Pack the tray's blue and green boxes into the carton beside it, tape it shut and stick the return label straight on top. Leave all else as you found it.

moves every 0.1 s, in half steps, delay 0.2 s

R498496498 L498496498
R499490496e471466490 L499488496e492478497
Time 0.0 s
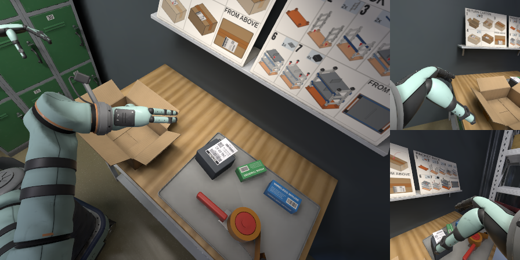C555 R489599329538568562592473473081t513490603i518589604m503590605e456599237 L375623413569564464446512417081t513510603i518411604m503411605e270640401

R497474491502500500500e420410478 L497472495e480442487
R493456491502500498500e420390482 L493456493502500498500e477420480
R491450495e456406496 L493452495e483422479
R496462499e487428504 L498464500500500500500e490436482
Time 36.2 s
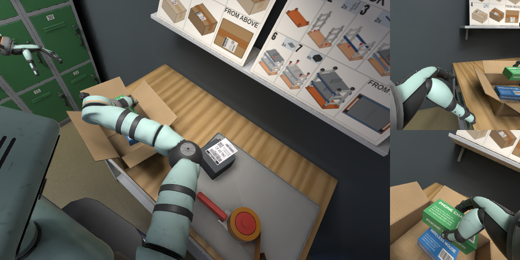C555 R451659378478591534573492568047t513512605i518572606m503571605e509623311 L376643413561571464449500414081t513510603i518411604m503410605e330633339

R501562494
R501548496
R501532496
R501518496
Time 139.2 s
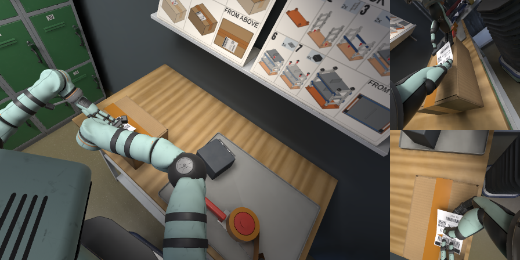C555 R454665358494544589530586459028t513520604i517559606m504562604e511613297 L420678377505600499404505527026t547413563i523380582m504370583e356653330

Rm499506502 Lm500523519
Rm499505502
Rm499503501
R503500492m500502501 Lm500524520
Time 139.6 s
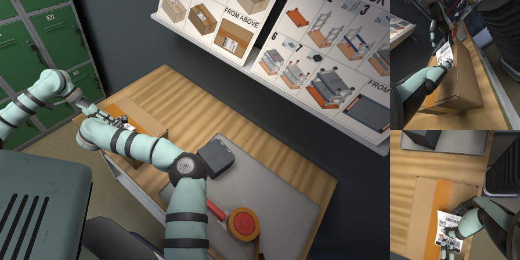C555 R454664358494544589530586459029t513520604i518559606m503565606e511612297 L420678377505600499404505527026t547413563i523380582m504370583e356653330

R509498483m500501501
R517496470m500500501 Li500504504
R525494457m500499500 Lm499525521
R534484448m500496499 Lm499526521
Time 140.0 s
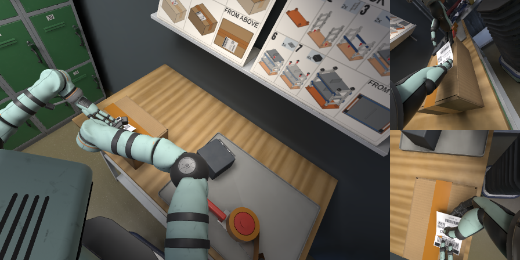C555 R455664355494544589530586460029t513520604i518559606m503564607e514611297 L420678377505600499404505527026t547413563i523380582m504370584e356653330

R544472446m500495498 Li500503503
R556460448
R562448451 L496516499m499526521
R566442453m500499500 L496510499m499527521
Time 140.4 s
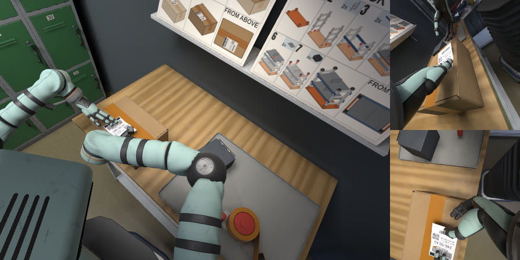C555 R463660344493544590531586460027t513520604i518559606m503560606e526605294 L420678377505600499404505527025t547413563i522380582m504370584e356653330

R566442453 L496500499
R559448456 L496482499
R548454463 L496462499
R534466473 L508458487i500498498m500523515e500470514
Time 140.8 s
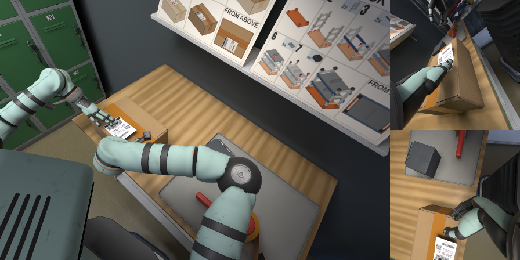C555 R478648334493544590530587460026t513520604i518559606m503559605e541597286 L420677377504600499404504527023t547413563i522382584m503373588e355651331

R521478481 L524462473i500497497e504482513
R512486488 L531486468i500497497m501499500
L531518470m501482489
L521540481m501479486
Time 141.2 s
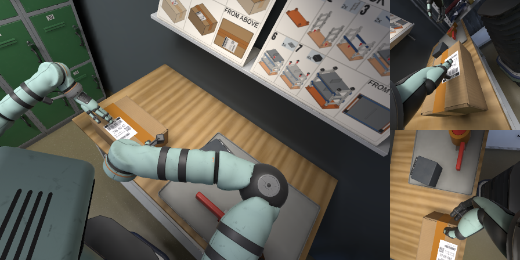C555 R484642329493544589531586460026t513520604i518559606m503559605e546593282 L423669374499600500404499527011t547413563i523381583m503398606e355647333

L507546493m500484488
L501542496m500491492
L500534498m500497496
L502522498m501500500
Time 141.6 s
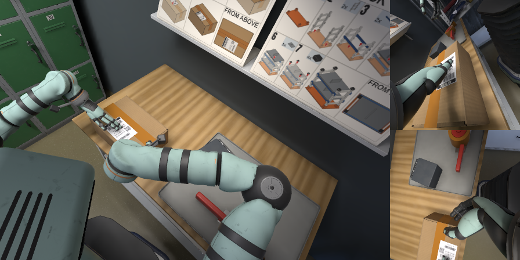C555 R484642328494544589531586459026t513520604i518559606m503559605e546593282 L427677371501600500404501527025t547413563i523380582m503371585e356653330

Lm500503504
L502504498m500503504
L502494498m500505506
L502474498i500504505m500505506
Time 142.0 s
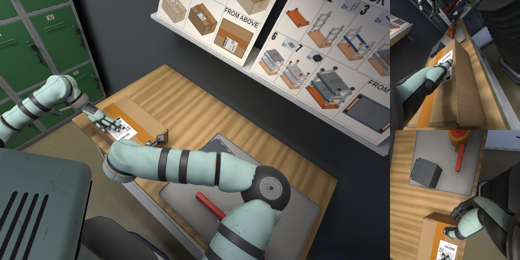C555 R484642328494544589531586459026t513520604i518559606m503559605e546593282 L427679371503600499404503527030t547413563i523376577m504365577e356654330

L501454496i499504505m500505506
L510448485i500502502m500504505e502470516
L526456474i500500499m500502503e508482515
R501498496 L533486470i500499499e513502510
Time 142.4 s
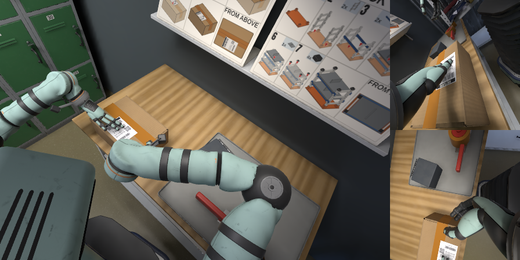C555 R485642329494545589531586459026t513520604i518559606m503559605e546593282 L427673371499600500404499527025t547413563i522380582m504370584e356649332

L530520472
L519542481
L507546491m500499499
L501538496
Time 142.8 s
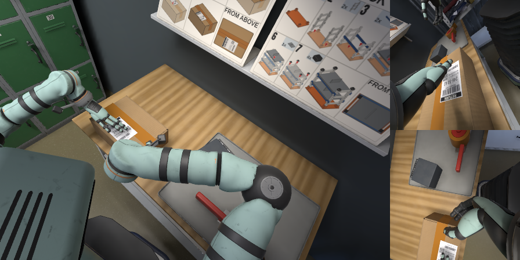C555 R485642328494544589531586459026t513520604i518559606m503559605e546593282 L434673365498600500404498527025t547413563i522379581m504372586e358652333

L498526498i500500499m499502502
L500520498i500501501m499503504
Lm499506508
Li501502503m500508510
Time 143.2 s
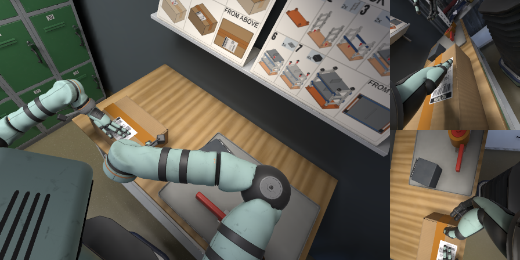C555 R484642328494544589531586460026t513520604i518559606m503559605e546593282 L434679365502600500404502527029t547413563i522376577m504366578e358656330

Li501503504m500509512
Li501504505m499510512
Li501505506m499511513
Li500505506m499511513
